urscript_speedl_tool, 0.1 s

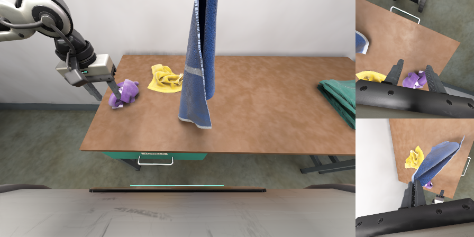R 41 -27 308, -10 86 50, 19 51 -84, 3. L -225 286 266, 0 100 0, -99 0 -13, 51. Base. Head 0 58. Camera 1339, 0 85 53, 100 0 0

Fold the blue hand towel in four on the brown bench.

speedl(in_tool([-0.003, -0.034, -0.052, 0.19, -0.07, 0.62]), a=5) # right
rq_move(254) # right
speedl(in_tool([0.000, 0.000, 0.000, 0.00, 0.00, 0.00]), a=5) # left
rq_move(138) # left
set_base([0.000, 0.000, 0.00])
set_head([0.00, 0.00])
